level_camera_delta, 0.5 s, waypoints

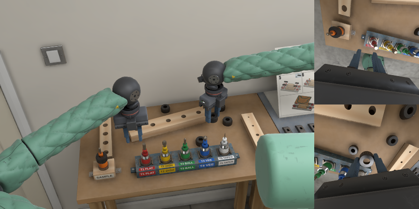R 158 928 1051, 0 100 0, 75 0 66, 41. L -138 859 880, 0 100 0, 99 -1 12, 33. Base. Camera 1041, -4 63 78, 100 7 0

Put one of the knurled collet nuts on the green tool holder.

R422457410500467499490 L442502472500500501500 B500500499
